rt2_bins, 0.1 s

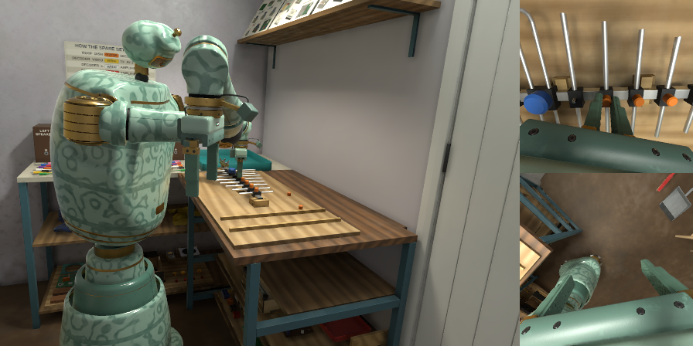R 412 -390 271, 0 0 -100, 0 -100 0, 110. L 311 484 75, 1 0 -100, 27 -96 0, 15. Base. Camera 597 -1003 440, -13 97 -23, 99 14 6

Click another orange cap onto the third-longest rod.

0 128 128 128 128 128 128 0 128 128 128 127 129 128 198 128 128 128
